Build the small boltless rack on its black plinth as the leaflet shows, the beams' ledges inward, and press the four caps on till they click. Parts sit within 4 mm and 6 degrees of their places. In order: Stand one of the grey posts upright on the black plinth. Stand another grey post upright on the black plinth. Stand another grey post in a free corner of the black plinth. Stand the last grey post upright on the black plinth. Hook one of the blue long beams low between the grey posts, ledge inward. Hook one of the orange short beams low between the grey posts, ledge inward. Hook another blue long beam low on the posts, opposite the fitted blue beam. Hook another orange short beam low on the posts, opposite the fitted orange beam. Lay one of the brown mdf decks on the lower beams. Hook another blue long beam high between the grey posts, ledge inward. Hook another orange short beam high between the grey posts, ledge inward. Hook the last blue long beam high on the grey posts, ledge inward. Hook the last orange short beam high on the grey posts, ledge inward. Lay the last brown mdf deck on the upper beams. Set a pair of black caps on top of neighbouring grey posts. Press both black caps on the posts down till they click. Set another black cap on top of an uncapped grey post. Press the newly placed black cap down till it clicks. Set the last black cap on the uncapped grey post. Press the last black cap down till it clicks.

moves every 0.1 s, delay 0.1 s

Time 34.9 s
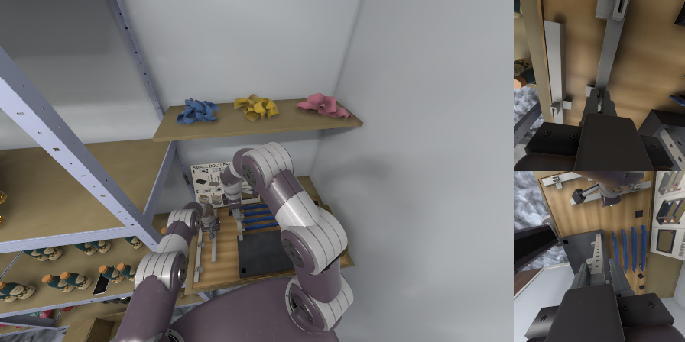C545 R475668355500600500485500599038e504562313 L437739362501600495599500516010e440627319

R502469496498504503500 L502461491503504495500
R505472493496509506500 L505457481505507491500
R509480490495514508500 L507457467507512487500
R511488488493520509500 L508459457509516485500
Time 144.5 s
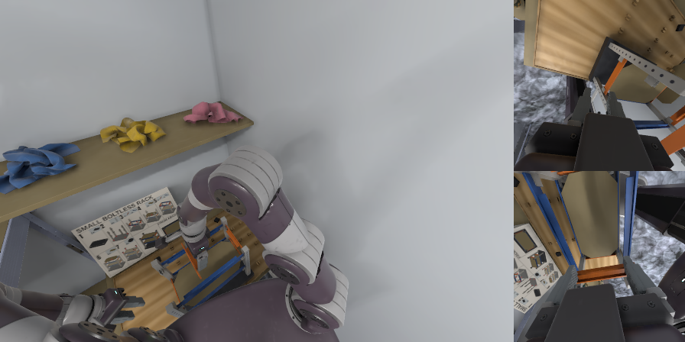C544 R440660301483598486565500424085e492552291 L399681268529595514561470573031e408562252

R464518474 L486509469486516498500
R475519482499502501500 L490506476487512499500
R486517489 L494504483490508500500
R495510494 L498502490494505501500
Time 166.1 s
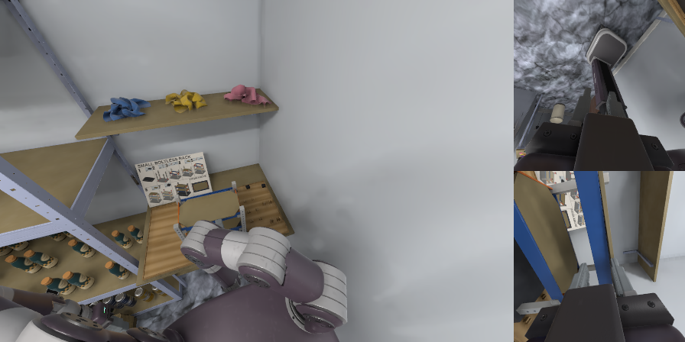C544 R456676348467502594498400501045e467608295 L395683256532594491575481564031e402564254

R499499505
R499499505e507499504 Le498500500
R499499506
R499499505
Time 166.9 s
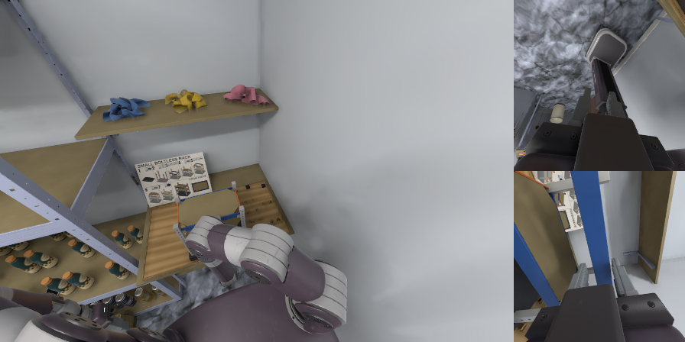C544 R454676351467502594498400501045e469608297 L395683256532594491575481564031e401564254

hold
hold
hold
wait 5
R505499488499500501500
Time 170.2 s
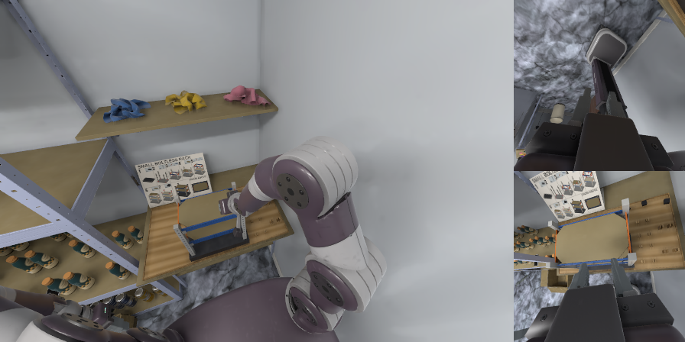C544 R468646348461580545589522540042e518544291 L395684256532594491575481564031e401566254

R504508496484501487500
R505508496483500485500
R505508496482500484500
R505507496482500485500
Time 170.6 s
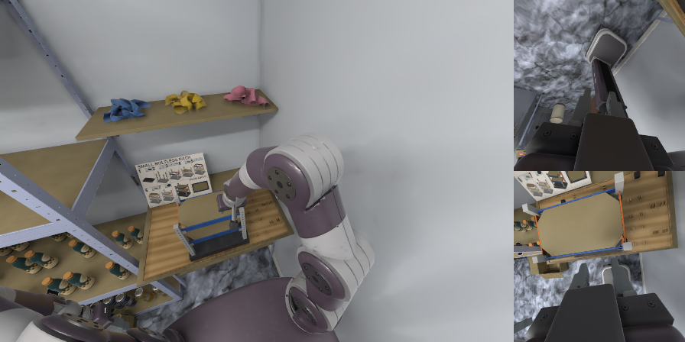C544 R469649346478594525593512535042e513546297 L395685256532594491575481564031e401566254

R505506495483500486500
R505505495486500488500
R504503496491500492500
R503501498495500496500
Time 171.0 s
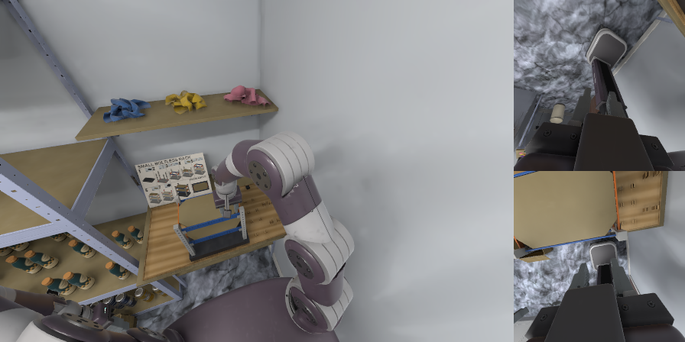C544 R470652344497600503594501533042e507550303 L395685256532594491575481564031e402566254

hold
hold
hold
B501500500
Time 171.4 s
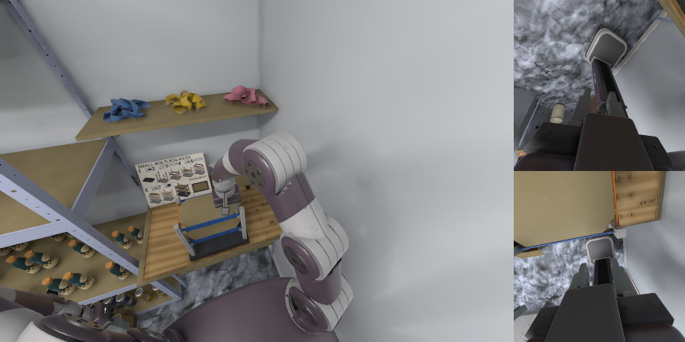C544 R471652344500600500594500533042e506551304 L395685256532594491575481564031e401566254

B506500500
B516499500
B527498500
B538497499
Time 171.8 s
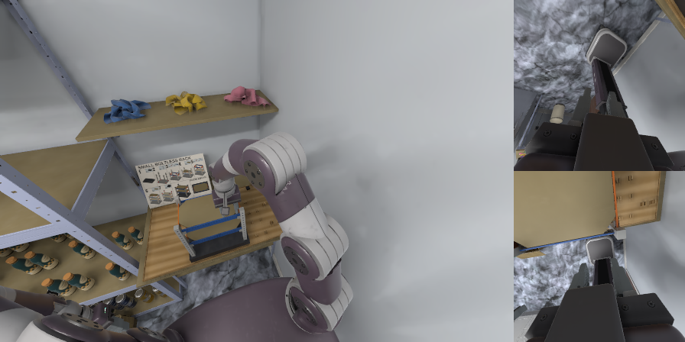C544 R470652345499600501594500533042e506551307 L395684257532594491575481564031e401566256

B547496499
B553495499
B557495499
B560496499
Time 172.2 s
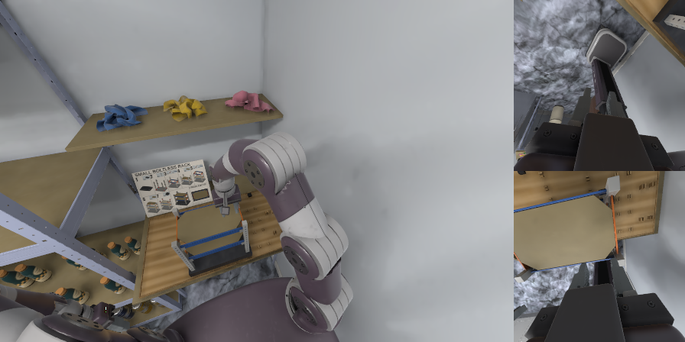C544 R471652344500600500594500533042e506551307 L395685256532594491575481564031e401566257

B560496500
B558495500
B553495499
B546496499
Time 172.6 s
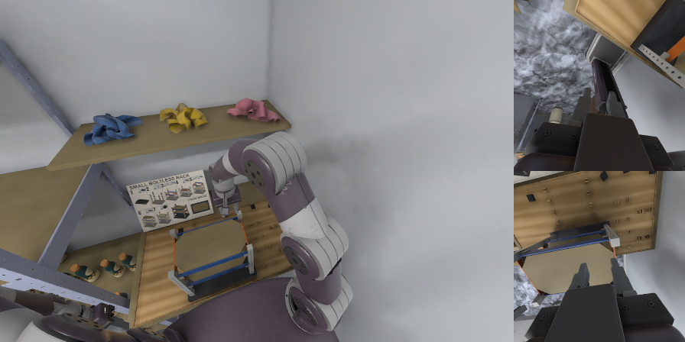C545 R471652344500600500594500533042e506551306 L395685256532594491574481564031e401566256

B538497499
B528498500
B517499500
hold
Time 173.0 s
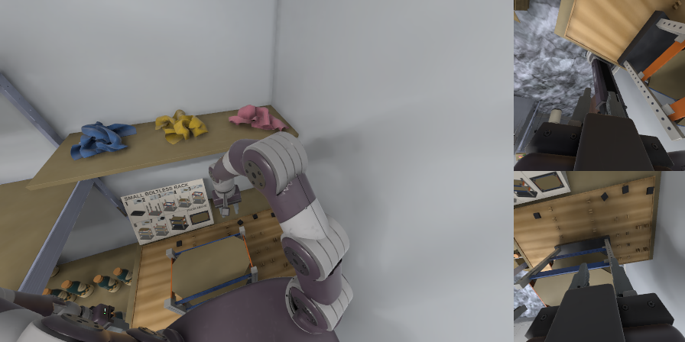C545 R471652343500600500594500533042e507550302 L395685255532594490575481564031e402565252

hold
hold
hold
hold
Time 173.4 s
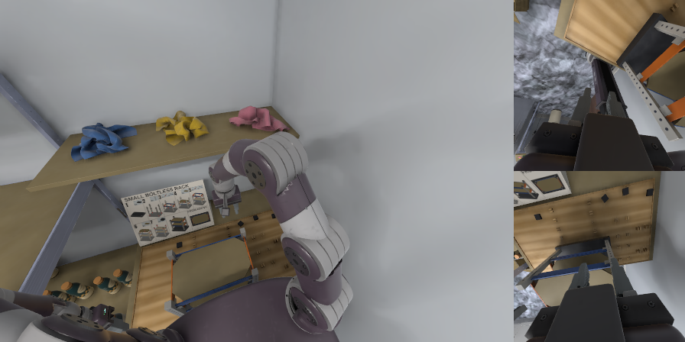C544 R471652344500600501594500533042e506551305 L395684256532594491575481564031e401566255

R501501503
hold
hold
hold
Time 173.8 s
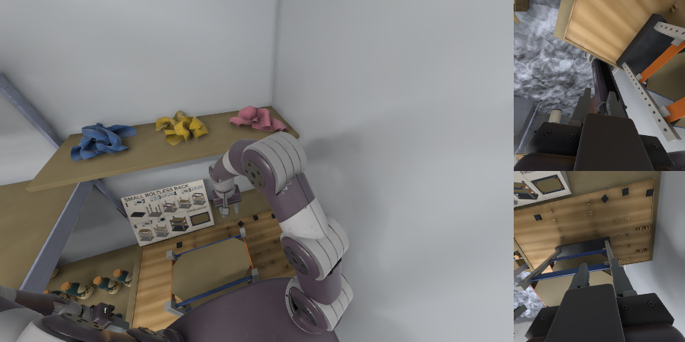C545 R471652344500600500594500533042e506551304 L395685256532594490575481564031e402566254

hold
R501510508502498502500 L501505513502501502503
R500523518505495504500 L500512529503503503504
R500537528507492504500 L499518544504504505500
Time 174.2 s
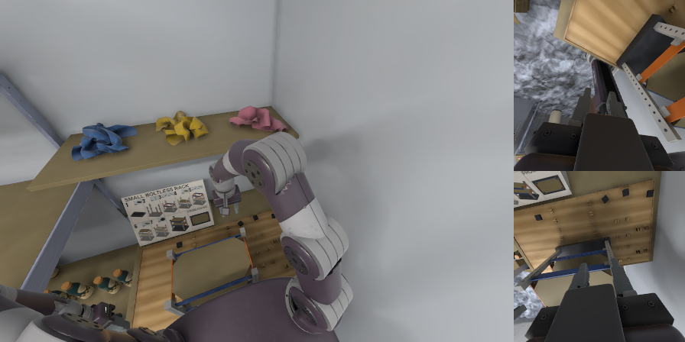C544 R470655347498600502594501535042e505553308 L395686260531595492576481563035e401567259

R500545535509491505500 L498522554506505506500
R501550537509490504500 L498525559508505507500
R502551536508489503500 L498526560508505507504
R502552533506489502500 L498525560508505507500
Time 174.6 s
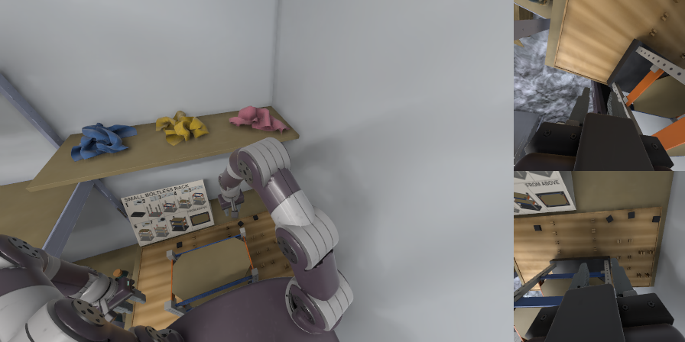C545 R470674360491599512588502548042e501566320 L393696282522597497581483556039e401576272

R503553530503489502500 L498524560509506508500
R504555527502489501500 L498525560508506508500
R505556525502489501500 L498525560507505507503
R505557523502490501500 L498525560507505507500
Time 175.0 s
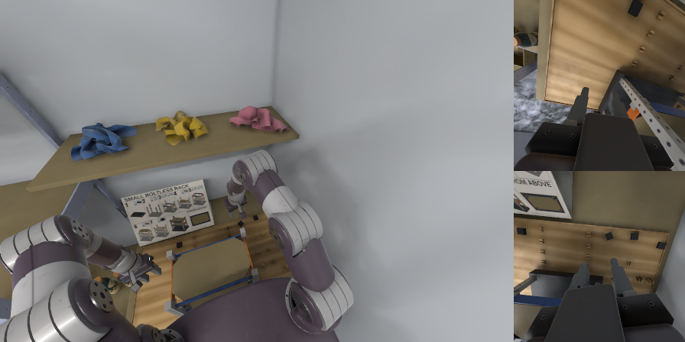C545 R470697373488598514579501561042e498587333 L391708307512599504587488547042e404588287

R505558521502490501500 L498525560507505508500
R505557518502491501500 L498526560507505508500
R505555514503492501500 L498528558507506508500
R504545508502495501500 L498530554507505508500
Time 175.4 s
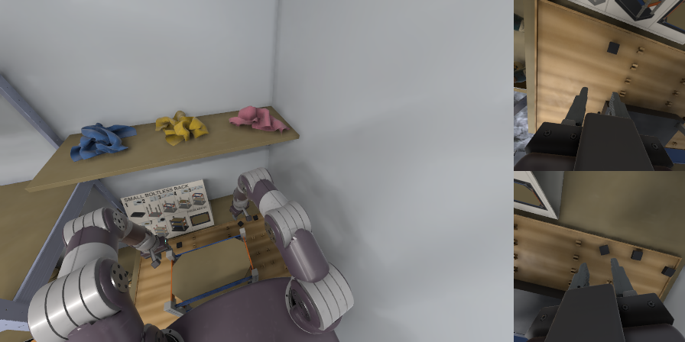C545 R471722382485598513570501572042e499611340 L390719332502599512592494540042e408602299

R502532503 L498531547507504508500
R501516500 L499529531506503506500
R501504499 L500525515504502504500
R501499499501499500500 L500515505
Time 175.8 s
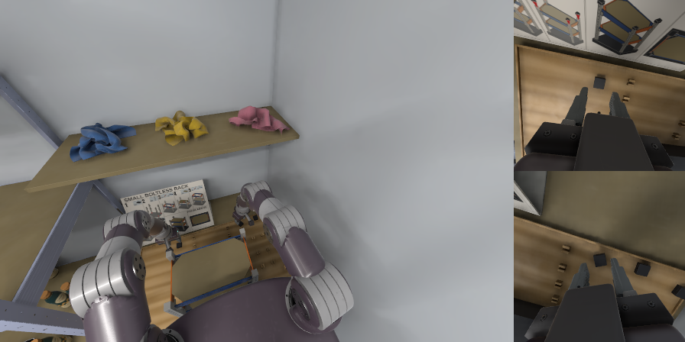C545 R472734383484598514567501574042e500620340 L389731348494598518594499535042e411615304

hold
hold
hold
hold
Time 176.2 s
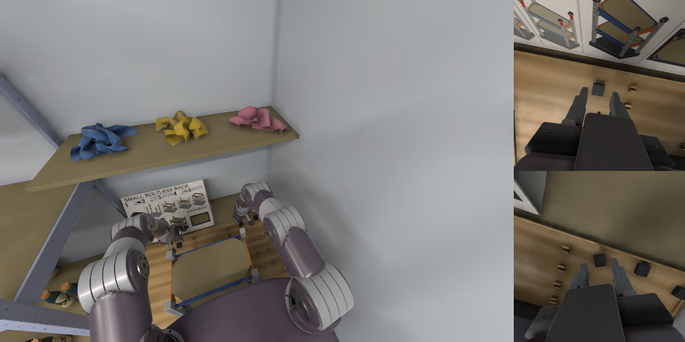C545 R472734384484598514567500574042e500621340 L389735350493598520594500534042e411620305

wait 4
R501499498 L500499499
L499499499
hold
hold
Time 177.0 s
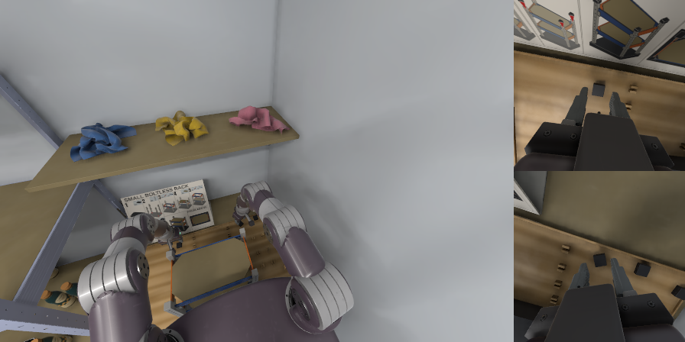C545 R472734384484598514567500574042e500620340 L388735350492598520594500534042e411620305

hold
R502507497500500500497 L502506495500500500497
R504514496 L502514493
R503518498 L501518496
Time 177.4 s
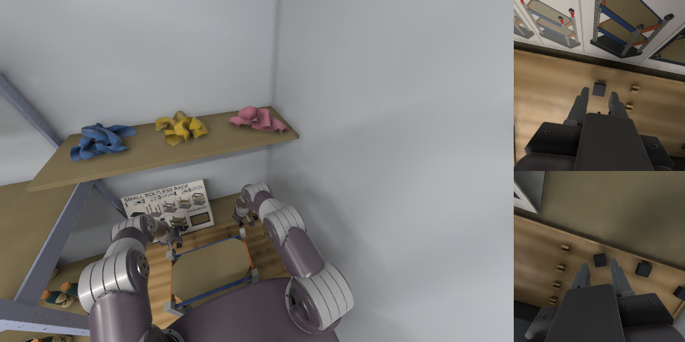C545 R472737383484598514567500575039e500623340 L389738349493598520594500534039e411622305

R500517501 L500517500
R498516501 L500516502
R498514501501499500500 L500514502
R499508500 L501508501
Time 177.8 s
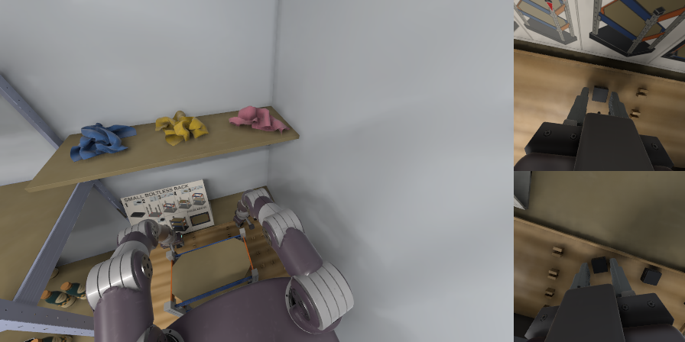C545 R472744383484598514567500575039e500630340 L388745349493598520594500534039e411628304

hold
hold
hold
L500499499
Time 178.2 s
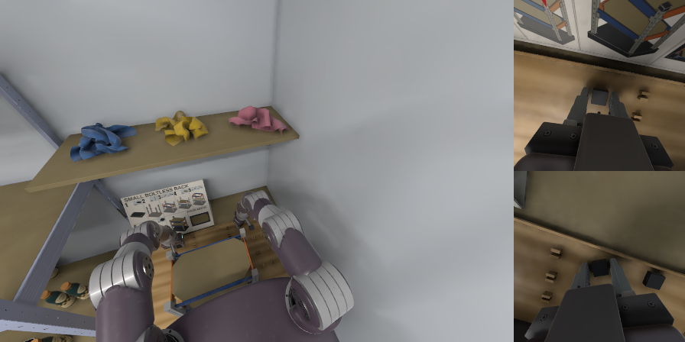C545 R472745384484598515566499575039e500632339 L388746350493598520594500534039e411631305

R501499500500500500461 L500499499500500500461
hold
hold
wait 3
R501485499 L501486499
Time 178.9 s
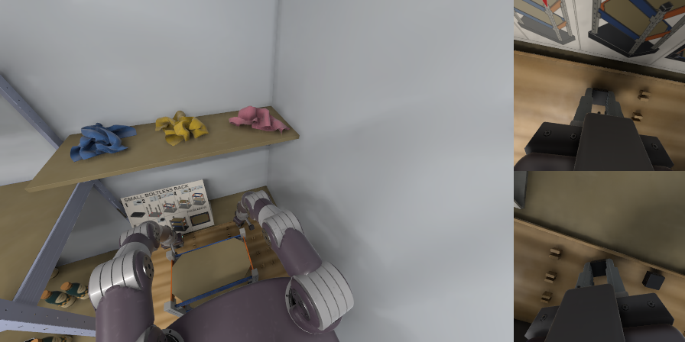C545 R472745384484598515566499575026e500633339 L388746350493598520594500534026e411631305

R501470497 L501471499500499501500
R501455492500495500500 L500455495499495502500
R503447484500490500500 L498446490498490504500
R504442477500486499500 L497440486496484505500
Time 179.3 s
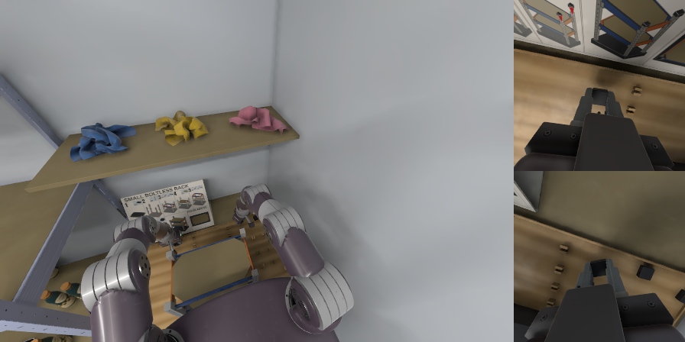C545 R472732382483597515563499578026e500614339 L388733348490598520592502539026e412613304

R504441472500483499500 L497438482494479504500
R504441471500481499500 L497438480494477503500
R504442470500481499500 L498438480495476502500
R505443469500481499500 L501438481502475499500
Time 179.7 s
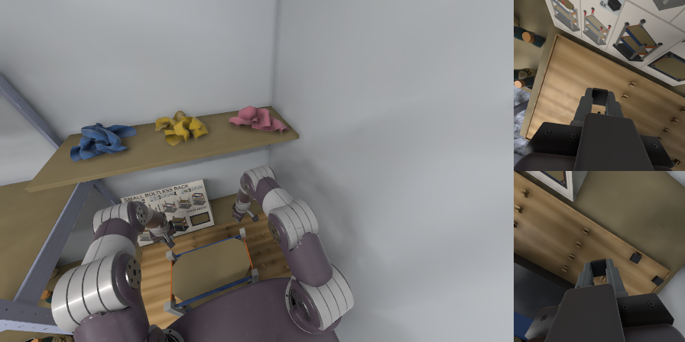C545 R473707371481597512542497591026e502588332 L387707342481598509577509563026e417591299

R505443469500480499500 L505440481509473495500
R505443468500480499500 L513444477513472491500
R505443467500480499500 L522447473513470488500
R506444466502480497500 L529451469509469485500
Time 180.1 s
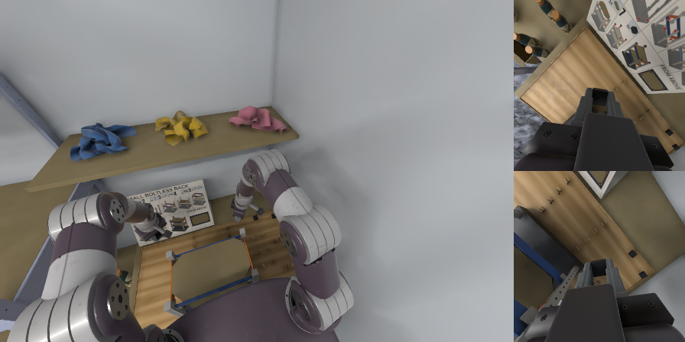C545 R476683358480598508515495599026e508567318 L390683333485598516546493588026e421569284

R507446466505480496500 L533454468506469483500
R508452463507479494500 L536457467502469481500
R510459459508480493500 L538461466500469482500
R510473461508483492500 L536469468499472488500
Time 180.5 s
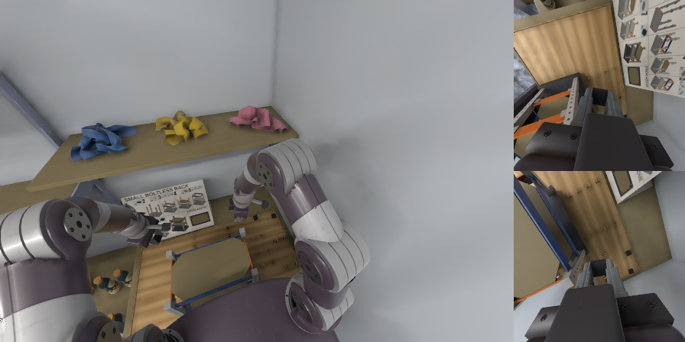C544 R478662344483598512485486598026e515550299 L404664320500598520499480598026e429554267

R510488467506487492500 L531478471499476496500
R507503477504491494500 L523490479499482503500
R504513487502495496500 L515500487499488506500
R501511496501498498500 L508510494499494505500
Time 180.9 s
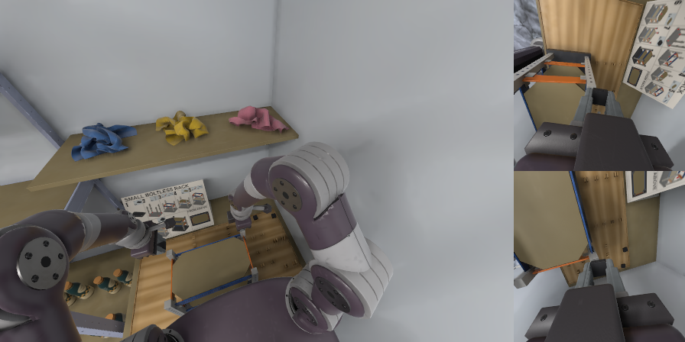C544 R482659332490598518468480592026e515548292 L415656311496598520468480593026e437548258

R500504500500499499500 L503515497499497503500
L501511499
hold
hold
